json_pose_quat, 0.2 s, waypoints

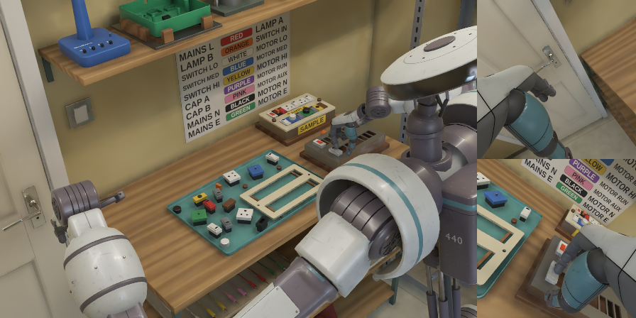R 627 -438 100, 1 0 -100, 100 1 1, 19, tips 22 30 153, 23 83 154, 9 55 92. L 588 576 289, 0 0 -100, -100 0 0, 119, tips 21 14 152, 30 -130 154, 6 -130 154. Base. Camera -496 923 1249, 65 -51 -56, -65 -76 -5
{"right": {"position": [0.627, -0.438, 0.100], "rotation": [0.003, 0.704, 0.710, 0.006], "gripper": 0.019, "thumb": [0.022, 0.030, 0.153], "index": [0.023, 0.083, 0.154], "middle": [0.009, 0.055, 0.092]}, "left": {"position": [0.588, 0.576, 0.289], "rotation": [0.000, -0.707, 0.707, -0.001], "gripper": 0.119, "thumb": [0.021, 0.014, 0.152], "index": [0.030, -0.130, 0.154], "middle": [0.006, -0.130, 0.154]}, "base": [0.000, 0.000, 0.000]}

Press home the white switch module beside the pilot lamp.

{"right": {"position": [0.624, -0.439, 0.083], "rotation": [-0.001, 0.704, 0.710, 0.001], "gripper": 0.020, "thumb": [0.021, 0.031, 0.153], "index": [0.022, 0.086, 0.155], "middle": [0.009, 0.054, 0.092]}, "left": {"position": [0.589, 0.575, 0.289], "rotation": [0.000, -0.707, 0.707, 0.000]}}
